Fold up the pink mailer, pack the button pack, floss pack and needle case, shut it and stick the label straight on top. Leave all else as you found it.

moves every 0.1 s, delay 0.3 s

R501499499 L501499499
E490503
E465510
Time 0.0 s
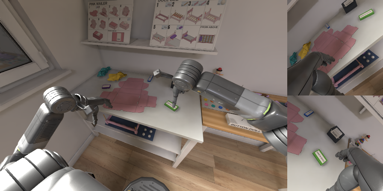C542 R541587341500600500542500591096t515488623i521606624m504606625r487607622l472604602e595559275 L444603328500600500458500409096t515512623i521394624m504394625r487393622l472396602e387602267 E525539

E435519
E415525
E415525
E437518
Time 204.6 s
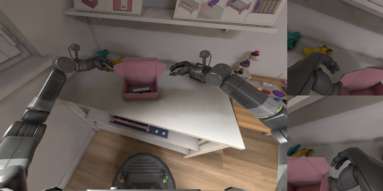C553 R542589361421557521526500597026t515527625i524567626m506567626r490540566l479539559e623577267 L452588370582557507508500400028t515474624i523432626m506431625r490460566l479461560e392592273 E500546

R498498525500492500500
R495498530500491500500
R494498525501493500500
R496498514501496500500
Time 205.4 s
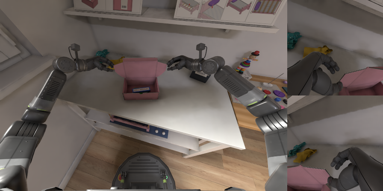C553 R540588373419557511514500599026t515527625i524567626m506567626r490540566l479539559e616577276 L452588370582557507508500400028t515474624i523432626m506431625r490460566l479461560e392591273 E500546

R497500499t500506500i500494500m500494500 L502500499500496500500t500495500i500506500m500505500
R494499499 L506500497500489500500
R488499498t500505500i500494500m500494500 L513499496500488500500t500495500i500507499m500505500
R480498498t500505500i500494500m500494500 L520498498t500496500i500507499m500505500
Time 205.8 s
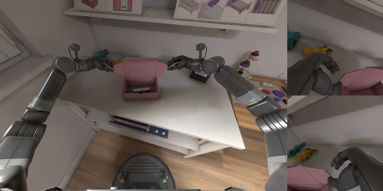C553 R540588373419557512514500599025t515527625i524567626m506567626r490540566l479539559e616577276 L452588371582557507509500400027t515474624i523432626m506432625r490460566l479461560e392592273 E500546

R480499498500501500500t500505500i500494500m500494500 L520498500501497500500t500496500m500505500
R489499499500502500500t500505500i500494500m500494500 L511499500500497500500t500496500i500504500m500505500
R497499499500503500500t500505500i500494500m500494500 L504499498500497500500t500496500i500504500m500505500
R499498498500504500500t500505500i500495500m500495500 L501498498500496500500t500496500i500504500m500505500
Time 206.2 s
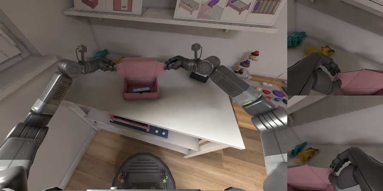C553 R534588373419557512514500599009t515534625i524558626m507558626r490540566l479539559e614578278 L458588370580557517521500402013t515468624i524442625m506439625r490460566l479461560e392594273 E500546

R499498498500505500500t500506498i499497499m499497498 L501498498500496500500t500495500i500504500m500505500
R499499498500504500500t501512495i498495497m499494496r500500497l500501498 L501499498500496500500t500495500i500504500m500505500
R499499497500506500500t502517492i498494496m499492494l501500497 L502500497500494500500t501497499i500501500m500502499
R499499495500511500500r500500497l501501497 L502500495500489500500t501491496i499503498m500504497r500500498l500500498
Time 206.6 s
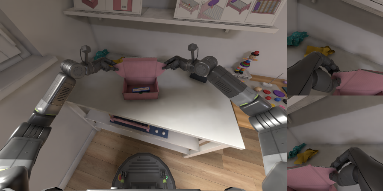C553 R532588373419557515519500598000t515538625i524552626m507554627r490540566l479539559e613579279 L460588370579557521526500403003t515463624i524447625m506445625r490460566l479461560e394595273 E500546

R499499493500515500500t503516494i498493497m499490495r500500497l501501498e498508498 L503500493500485500500t502485494i498505497m499507495r500500497l501500497
R499499492500516500500l500500498 L502499492500484500500t502484494i498506497m499509495r500500497
R498499493500516500500r500500497l500500498 L502499493500484500500r500500497l501499497
R498499493500516500500 L502499493500484500500r500500497
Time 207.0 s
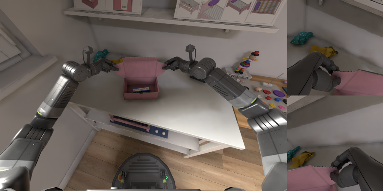C553 R532589372422557525531500595000t515540623i523552625m506554625r490540562l479540556e613580278 L460589369576557531538500407000t515461624i523448625m507445625r490460565l478461558e395597272 E500546

R497499492500517500500r500501497l500501498 L503499492500483501500r500500497l500500498
R496500490500518500500 L505499491500483501500m499510495r500500497l500500498
R494500489500518500500i499494498m500488494r499501498l500501498 L506500490500482500500e521510505
R493500489500518500500 L507500489500482500500r500499497l500499498
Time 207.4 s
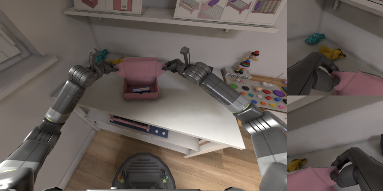C553 R532588370430557542552500586000t514540624i523551625m506555626r491540559l479540554e610585278 L461588367567557547558500418000t514460624i523449624m506445625r490460561l479460555e400602271 E500546

R492499489500516500500 L509500490500484500500
R490500490500513500500r500501499l500501499 L511500491500487500500
R488500490500511500500e480505512 L512500491500490500500t504487495m500511494r500499499l500499499
R487500491499509500500 L513500491500491500500
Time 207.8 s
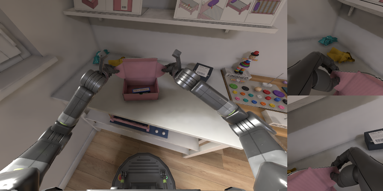C553 R531589367443557559572500569000t514540623i523552625m507555626r490542557l478541552e603591281 L462589364552557563577500436000t514460623i523448625m506444626r490459558l478459552e408607273 E500546

R488499492499507500500 L512499493499492500500
R488499493500505500500 L512499495499495500500t502487495i499508497m499509496r499499499
R488499494500503500500 L512499496500498500500
R487499495i498491496r500501500 L512499496500499500500
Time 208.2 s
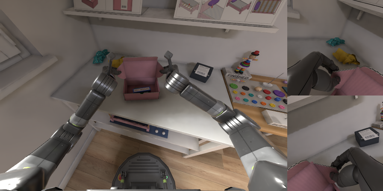C553 R528588363453557567582500557000t515540624i524553625m507553625r490542556l478542551e595593285 L465589361542557571586500449000t515460623i523447625m507446625r490458556l478458551e417610275 E500546

R486499496500500499500m498493496 L513499497500499500500
R483500498 L516499499e510498507
R485500499499499500500t500517494i498491497m499494497 L515500500t500485494i498508497m499505498r500499500e508497506
L511500500
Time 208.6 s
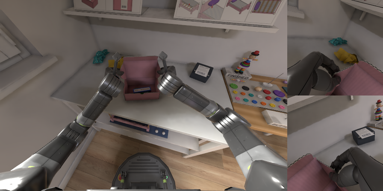C553 R524588361457557570585500553000t517539624i524554626m507551624r490543556l478542551e589595287 L469588360538557573589500454000t516461624i524446625m507448624r490458556l478458551e422610277 E500546

hold
Rt497517494 Lt498485494
hold
Rt497512495i498491497m500494497 Lt498489496i498508497m500504498
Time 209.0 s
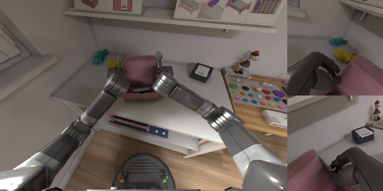C553 R522588361458557571586500551001t518539625i524556627m506553625r490543556l478542551e585595289 L472588360536557574590500456000t518461624i525444626m506447625r490457556l478458551e425610279 E500546

R495500499t499504498i499497499m500498499 L504500500t499496499i499503499m500501499
R498500499t500499500i500501500m500501500 L501500499t500501500i500499500m500499500
R505500499t500499500 L494500500t500501500i500499500m500499500
R513501500t500498500i500502500m500502500 L486501500499503501500t500502500i500499500m500498500
R519501502500495499500t500498500i500502500m500503500e525495489 L480500501499505501500t500503500i500498500m500497500
